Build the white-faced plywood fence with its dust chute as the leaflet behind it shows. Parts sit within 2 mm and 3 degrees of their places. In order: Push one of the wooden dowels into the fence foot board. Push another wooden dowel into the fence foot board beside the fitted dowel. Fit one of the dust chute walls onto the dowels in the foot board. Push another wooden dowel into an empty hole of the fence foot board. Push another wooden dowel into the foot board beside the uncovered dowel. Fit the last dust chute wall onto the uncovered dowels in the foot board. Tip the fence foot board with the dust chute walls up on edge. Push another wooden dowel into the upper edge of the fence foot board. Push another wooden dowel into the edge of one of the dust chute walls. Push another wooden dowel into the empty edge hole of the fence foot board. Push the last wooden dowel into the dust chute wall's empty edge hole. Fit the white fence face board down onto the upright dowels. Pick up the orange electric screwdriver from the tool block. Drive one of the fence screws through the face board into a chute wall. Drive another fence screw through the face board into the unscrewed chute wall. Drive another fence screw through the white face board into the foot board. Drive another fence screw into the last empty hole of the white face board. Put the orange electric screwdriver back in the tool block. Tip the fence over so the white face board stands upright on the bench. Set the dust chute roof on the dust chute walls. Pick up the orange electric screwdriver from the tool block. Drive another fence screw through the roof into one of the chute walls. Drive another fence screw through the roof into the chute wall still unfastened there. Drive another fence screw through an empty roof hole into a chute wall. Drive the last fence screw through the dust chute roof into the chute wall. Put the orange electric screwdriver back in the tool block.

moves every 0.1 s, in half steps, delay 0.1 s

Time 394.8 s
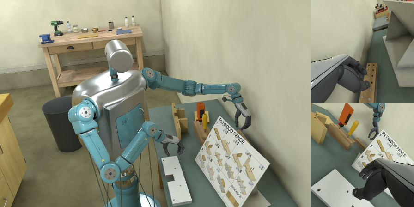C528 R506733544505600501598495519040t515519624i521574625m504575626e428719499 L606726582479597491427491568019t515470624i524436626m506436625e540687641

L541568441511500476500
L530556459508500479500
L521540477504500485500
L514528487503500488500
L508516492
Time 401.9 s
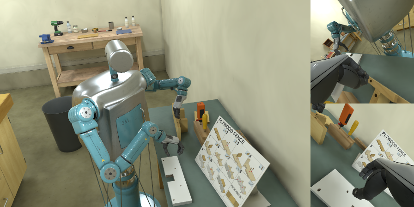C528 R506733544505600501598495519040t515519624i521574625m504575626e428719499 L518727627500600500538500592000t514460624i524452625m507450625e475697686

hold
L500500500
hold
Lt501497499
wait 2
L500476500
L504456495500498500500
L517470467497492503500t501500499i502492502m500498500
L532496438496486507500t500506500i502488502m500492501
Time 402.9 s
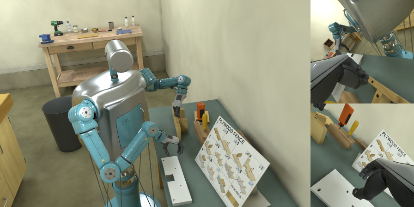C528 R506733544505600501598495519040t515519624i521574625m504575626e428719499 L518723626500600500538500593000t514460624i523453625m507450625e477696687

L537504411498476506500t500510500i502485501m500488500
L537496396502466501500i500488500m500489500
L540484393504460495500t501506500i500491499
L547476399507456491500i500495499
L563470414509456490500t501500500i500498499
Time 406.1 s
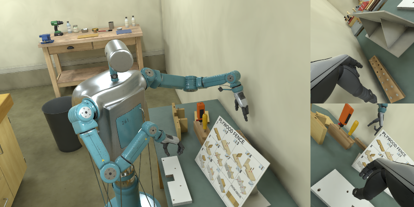C528 R506733544505600501598495519040t515519624i521574625m504575626e428719499 L609710595512597519468486594065t515507624i519398625m505457581e541681646

Lm501500496
hold
L502506492499498498500t500495501i499508501
L505516474497492497500t500490501i500514501m500500499
L506526462496490499500t500488501i500516497
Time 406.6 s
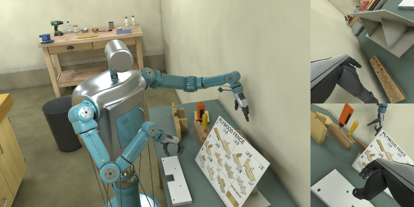C528 R506733544505600501598495519040t515519624i521574625m504575626e428719499 L609711594513597519466487593066t515509624i515400625m507456575e541681646

L508530457496488499500t500489499i500513491
L508528457496488499500t500489494i500513483
L506528456494490498500t500488486i501511486
L508528457495490496500t500489484i500503493
L507530458495488496500t501490488i501503498
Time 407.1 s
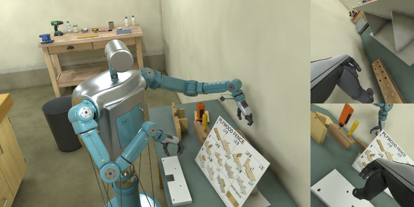C528 R506733544505600501598495519040t515519624i521574625m504575626e428719499 L611719582512598516457491590034t516489615i516423608m506456574e541685639

L508530457495488496500t499498498
L506530456496490499500i500503499m500500498
L508528457496490499500t500498499m499500500
L507528458495488496500t500499498
L507530458495488496500i500501500m500500499
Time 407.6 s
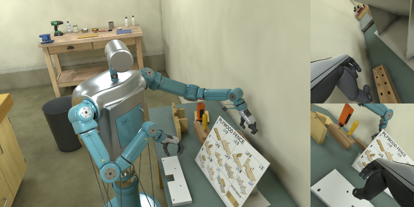C528 R506733544505600501598495519040t515519624i521574625m504575626e428719499 L613727571512598513447495585027t515483609i516426607m506456573e541688630

L505530458495490496500t500501499i500500501m500500501
L507526460497490497500t501498499i500501500
L506524464496490499500i500499500m500500501
L505516474496494499500
hold
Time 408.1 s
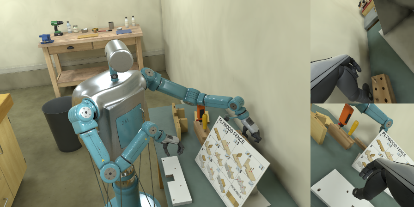C528 R506733544505600501598495519040t515519624i521574625m504575626e428719499 L615734560513599510440499580026t516482607i516426608m506456574e540691621

hold
hold
hold
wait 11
L506516500499496502500
L514532502496492505500
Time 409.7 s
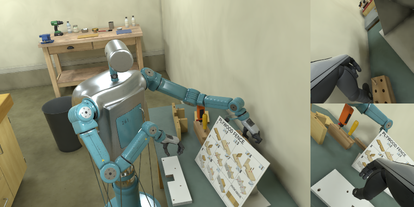C528 R506733544505600501598495519040t515519624i521574625m504575626e428719499 L615734560513599510439500580026t516481607i516425608m506456574e540691620

L516540502496492507500
L516540502495492505500
L513538499495494503500
L510534501498496501500
L504530501
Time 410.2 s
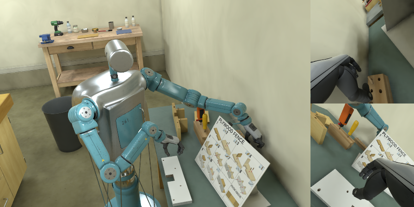C528 R506733544505600501598495519040t515519624i521574625m504575626e428719499 L619743560508599507434500575026t516481607i516425608m506456574e540690614

L502526501
L500520500
L500512500
hold
hold
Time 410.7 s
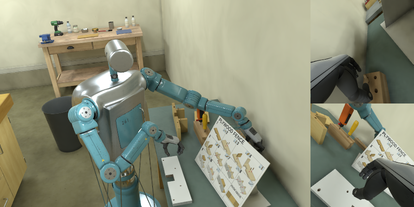C528 R506733544505600501598495519040t515519624i521574625m504575626e428719499 L619750560508599507434500575026t516481607i516425608m506456574e539690611

hold
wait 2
L502504501500492500500
L502508501500484500500
L501512498500486500500
L499514498499490502500
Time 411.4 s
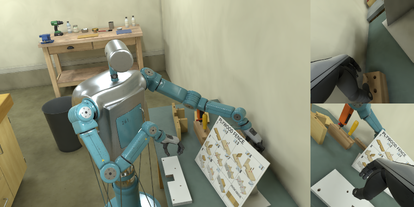C528 R506733544505600501598495519040t515519624i521574625m504575626e428719499 L619751560508599507430500571026t516481607i516425608m506456574e539691611

L500514500499494502500
L500512500
L500508500
hold
hold
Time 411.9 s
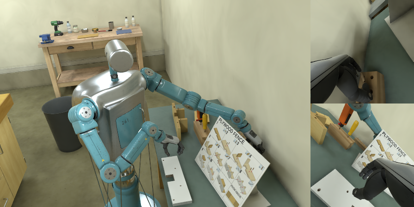C528 R506733544505600501598495519040t515519624i521574625m504575626e428719499 L619754560506600507426500568026t516481607i516425608m506456574e539691609

Lt500498500i500503500
Lt500496500i500505500
Li501505500
Li501505500
Li501505500
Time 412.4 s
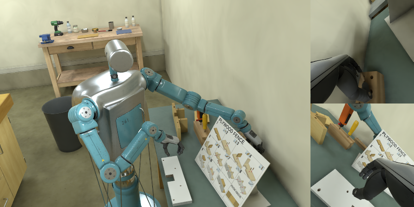C528 R506733544505600501598495519040t515519624i521574625m504575626e428719499 L619754560507600507426500568021t516478607i517429608m506456574e539691609

Lt500498500i500505500
Lt501497500i500505500
Lt501496499i500505500
Lt500500499i500501499
Lt500498499i501503499m500500497
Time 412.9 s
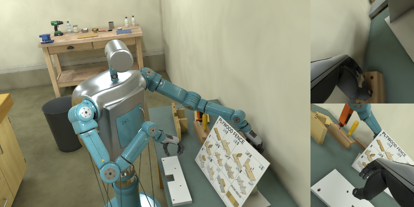C528 R506733544505600501598495519040t515519624i521574625m504575626e428719499 L619754560507600507426500568015t517475607i517434608m506456574e539691609

hold
Lm500500497
Li500503499m500500497
Lt500498499i500504499m500500497
Lm500500497
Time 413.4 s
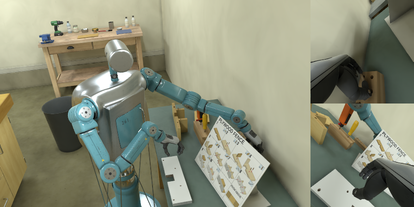C528 R506733544505600501598495519040t515519624i521574625m504575626e428719499 L619754560507600507426500568015t517475607i518434608m506456570e539691609

Lm500500497
L500498500t499498499m500500497
L500494500
L500490500m500499498
L500488500
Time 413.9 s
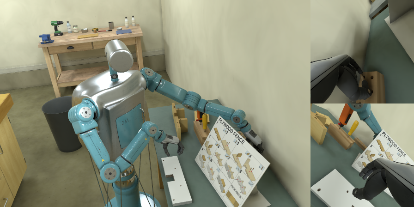C528 R506733544505600501598495519040t515519624i521574625m504575626e428719499 L619753560506600508426500568014t517474606i517434608m506456566e539691609

L496488499
L494488500
L492488500
L494490498
L496494499
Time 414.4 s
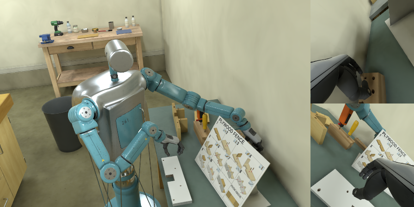C528 R506733544505600501598495519040t515519624i521574625m504575626e428719499 L618750560507600507426500568014t517474606i517434608m506455565e538693612

L496494499
hold
hold
Li501505497
hold
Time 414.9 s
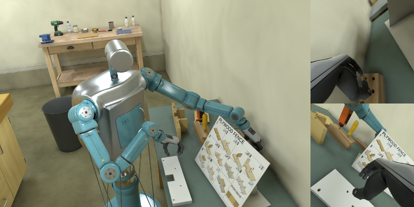C528 R506733544505600501598495519040t515519624i521574625m504575626e428719499 L617749560506600508426500568014t517474606i517434608m506455565e538693613

hold
hold
L492480521498504506500
L481460545496510513500
L474442565495514519500
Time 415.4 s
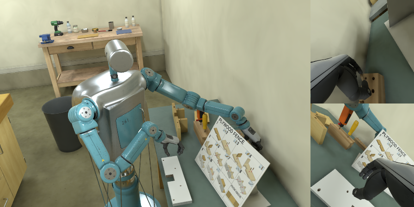C528 R506733543505600501598495519040t515519624i521574625m504575626e428719499 L617747561505600507427499568014t517474606i517434608m506455565e538693615

L468430572496516522500
L463422573496514524500
L460418570494512521500
L457416565493508517500
L452416559494502513500e495478571
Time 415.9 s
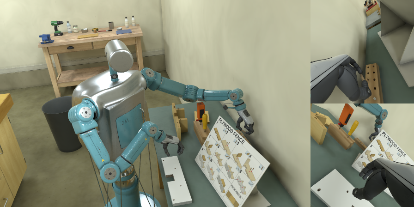C528 R506733544505600501598495519040t515519624i521574625m504575626e428719499 L607729579488599503437490577014t517474606i517434608m506455565e540690634

L441418548495494509500e486482579
L425424537498486501500
L407444520498474493500
L396466502497464487500
L390500484498460485500
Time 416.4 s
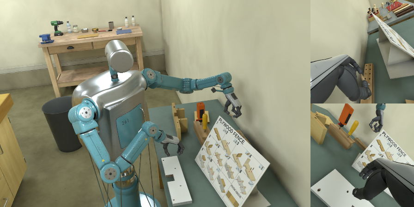C528 R506733544505600501598495519040t515519624i521574625m504575626e429720499 L590709590486599498430492571014t517474606i517434608m506455565e534687656

L393528473498462485500e457530534
L398548470500464485500e463548506
L405558469499466487500
L410566471500468492500
L416570475500472494500
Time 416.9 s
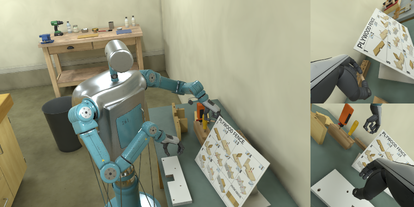C528 R506733544504600501598495519040t515519624i521574625m504575626e429719499 L563717583502600495410504543014t517474606i517434608m506455565e523696663

L419574478501476498500
L422576482502480501500
L423580487504482501500
L426582490503484503500
L427584494503486505500
